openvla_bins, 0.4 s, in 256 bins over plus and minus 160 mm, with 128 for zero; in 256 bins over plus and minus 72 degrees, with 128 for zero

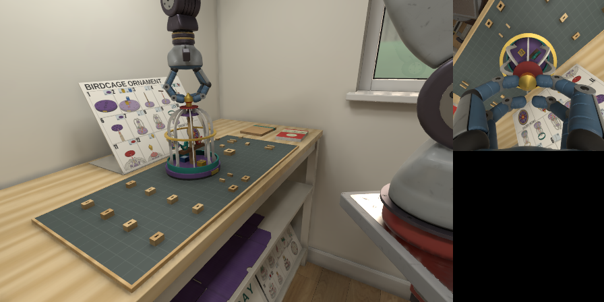R -110 -139 709, 2 95 32, -97 10 -21, 21, tips 19 -19 131, 18 18 131, -18 12 129, -18 -11 129. Base. Camera 1105, -2 -95 -33

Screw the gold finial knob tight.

138 128 126 130 198 152 10 128 137 123 128 116 121 128 116 121 128 140 121 128 128 128
